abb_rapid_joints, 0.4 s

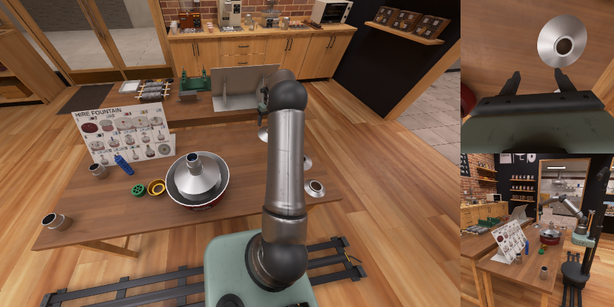R joints 10 46 -9 69 8 66 -35, 656 -170 154, 0 0 -100, 26 -97 0, 72. Torso joints 444. Base. Camera 8 138 710, 63 -10 -77, -16 -99 0
MoveAbsJ [10.1,45.8,-9.5,69.4,7.5,65.7,-35.0], vmax, fine, tool0;
g_MoveTo 72.0;
Set_torso [444.1];
Set_base [0.0,0.0,0.0];

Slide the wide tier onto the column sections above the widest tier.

MoveAbsJ [16.0,59.8,-9.0,48.1,7.8,72.5,-38.0], vmax, fine, tool0;
g_MoveTo 77.0;
Set_base [0.0,0.1,0.0];
